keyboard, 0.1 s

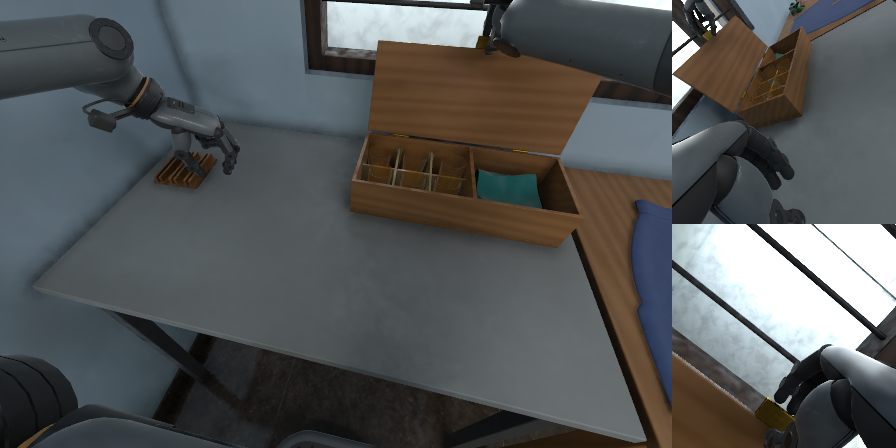R 309 201 663, 10 90 42, 20 -43 88, 27, tips 17 27 123, 26 70 124, 6 69 124, -13 40 66. L -234 355 454, 0 100 -1, -94 -1 -33, 31, tips 17 -23 123, 26 -70 125, 6 -70 125, -13 -41 67. Base. Head 12 49. Camera 509, 0 75 66, 100 0 0

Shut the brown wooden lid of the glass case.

R> f2 s1 x2 thumb -1 1 0 index 0 -2 1 L> x1
